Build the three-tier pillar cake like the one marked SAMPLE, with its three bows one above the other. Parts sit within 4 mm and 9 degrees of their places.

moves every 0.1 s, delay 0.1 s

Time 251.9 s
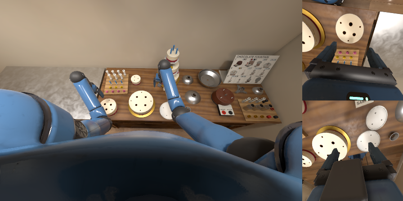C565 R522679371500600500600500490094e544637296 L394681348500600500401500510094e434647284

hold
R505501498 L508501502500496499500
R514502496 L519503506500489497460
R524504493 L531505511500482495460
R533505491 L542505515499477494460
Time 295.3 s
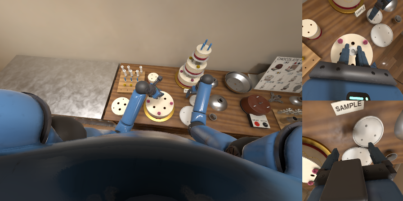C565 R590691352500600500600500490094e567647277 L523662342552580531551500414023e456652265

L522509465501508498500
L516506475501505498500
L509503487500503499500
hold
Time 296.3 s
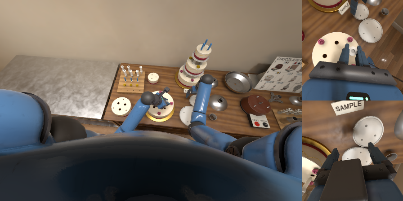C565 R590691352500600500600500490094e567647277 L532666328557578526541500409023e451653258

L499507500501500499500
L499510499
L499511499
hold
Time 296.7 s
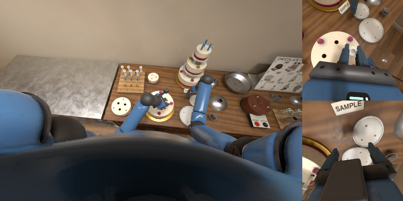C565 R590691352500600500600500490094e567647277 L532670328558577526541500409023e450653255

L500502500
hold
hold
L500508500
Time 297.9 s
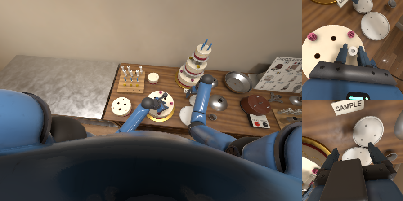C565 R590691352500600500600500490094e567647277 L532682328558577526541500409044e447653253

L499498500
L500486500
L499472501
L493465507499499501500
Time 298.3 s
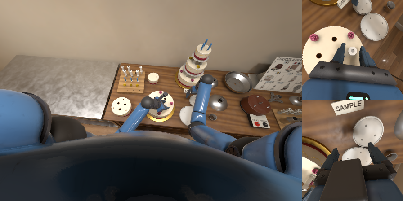C565 R590691352500600500600500490094e567647277 L531676328558577526541500409044e448653254

L485465515499497501500
L475478527498496502500
L466493536497495503500
L462502539497494503500
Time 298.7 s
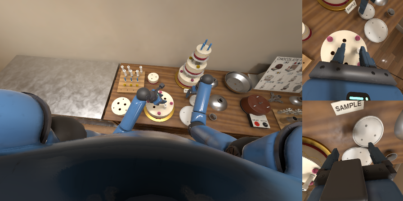C565 R590691352500600500600500490094e567647277 L521666339554580527547498411044e453653261

L462505539498493502500
L462506539498493502500
L462506538498493503500
L462505539498493503500
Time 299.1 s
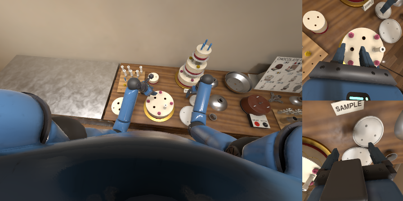C565 R590691352500600500600500490094e567647277 L504668356549582529555497417044e454652269

L462505539498493503500
L462506539499493503500
L462506539499493503500
L462505539498493503500
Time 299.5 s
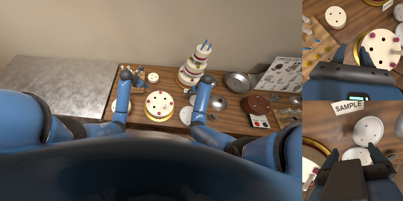C565 R590691352500600500600500490094e567647277 L487671373543585531564497423044e453650281

L462505538498493503500
L462505538499493503500
L462505539499493503500
L462505539499493502500
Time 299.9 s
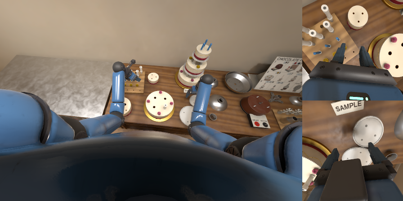C565 R590691352500600500600500490094e567647277 L470673390536587533571497430044e450645294

L463505538499493502500
L462505538500493503500
L462504539500493503500
L463505539500492502500
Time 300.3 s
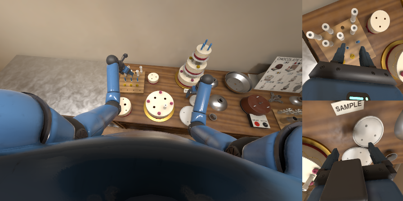C565 R590691352500600500600500490094e567647277 L453676407530589535578498438044e445637308

L465506537500493502500
L473511527500495502500
L482513517500496502500
L492510508500498501500
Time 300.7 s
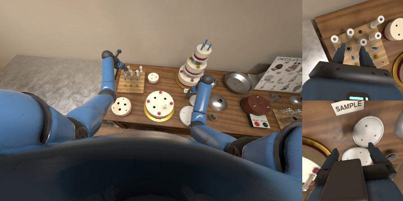C565 R590691352500600500600500490094e567647277 L441681419525590536583499444044e440627319

hold
hold
hold
hold
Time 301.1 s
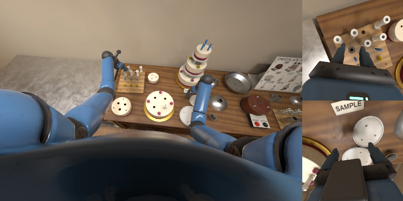C565 R590691352500600500600500490094e567647277 L440681420524590537583500445044e440626320

hold
hold
L500510500
L500520500
L500522500
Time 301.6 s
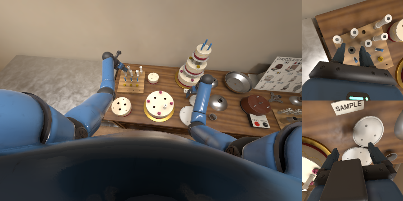C565 R590691352500600500600500490094e567647277 L440686420524590536583500445044e440626320

L500518500500500500474
L500511500
L500504500
hold
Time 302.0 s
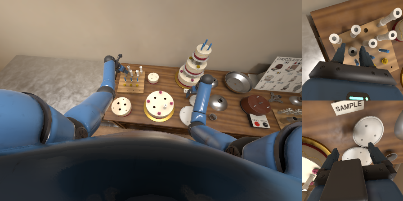C565 R590691352500600500600500490094e567647277 L440691420525590536583500445033e439625321

hold
hold
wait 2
L500486499
L501472498
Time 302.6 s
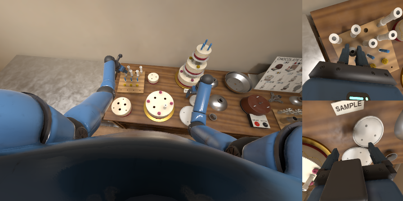C565 R590691352500600500600500490094e567647277 L440691420525590536583500445023e440626320

L504461494500501500500
L510456488500502500500
L518460476500503500500
L526469467499504500500
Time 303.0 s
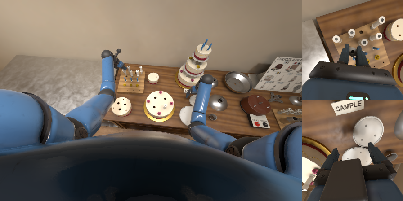C565 R590691352500600500600500490094e567647277 L443673416525590537582500443023e442631315

L531479460499506500500
L533486457499506500500
L534492456499506500500
L535495456499507500500
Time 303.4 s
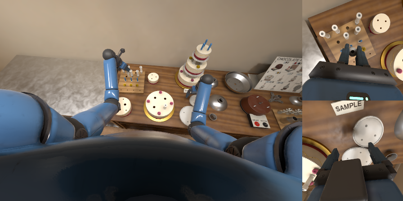C565 R590691352500600500600500490094e567647277 L456665399527590534578501437023e448640303

L535496455499507500500
L534496455499506499500
L534497455500506499500
L535497455500507500500
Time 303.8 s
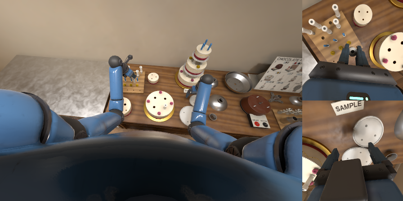C565 R590691352500600500600500490094e567647277 L471663380530590531572500431023e452647288

L535496455499507500500
L535496455499506499500
L535497455500506499500
L535497455500506500500
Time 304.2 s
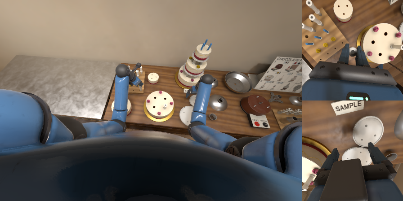C565 R590691352500600500600500490094e567647277 L487661360533590529565500424023e455651275

L534496455499506499500
L534497455499507499500
L534502456500507499500
L532508460500506499500
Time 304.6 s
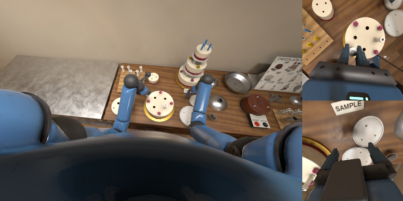C565 R590691352500600500600500490094e567647277 L500659343535590526559500419023e455652267

L522516471500504499500
L512521484
L505515494
hold
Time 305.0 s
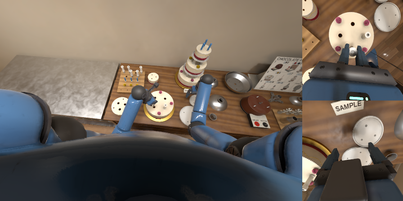C565 R590691352500600500600500490094e567647277 L510666330537590524554500416023e451653257

hold
hold
hold
hold
hold
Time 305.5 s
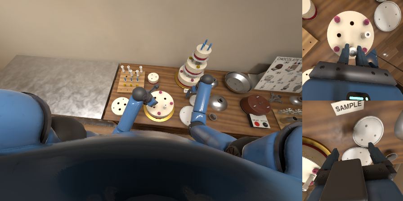C565 R590691352500600500600500490094e567647277 L510667330537590524554500416023e451653257

L501503500500501500500
L502507501499501501500
L501510500
L500510500
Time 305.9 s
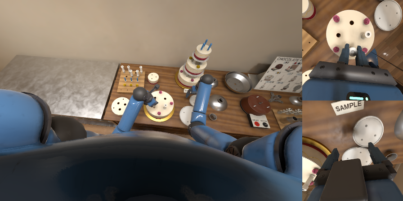C565 R590691352500600500600500490094e567647277 L510670331537590523553500415023e451653257

hold
L500501500
L500500500
hold
L500501500
